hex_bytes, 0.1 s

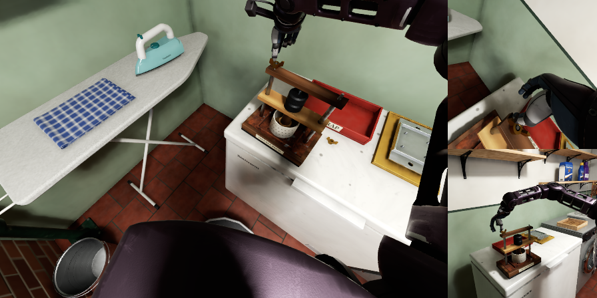R 146 283 477, 0 100 0, 35 0 94, 36, tips 8 19 104, 20 68 105, 5 67 105, -8 34 56, -18 33 50. Base. Head 15 60. Camera 552, 0 87 49, 100 0 0

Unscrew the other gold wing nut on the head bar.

7D87C180280080080080880A7EC800800800800800800800800800800800800800800800800800800
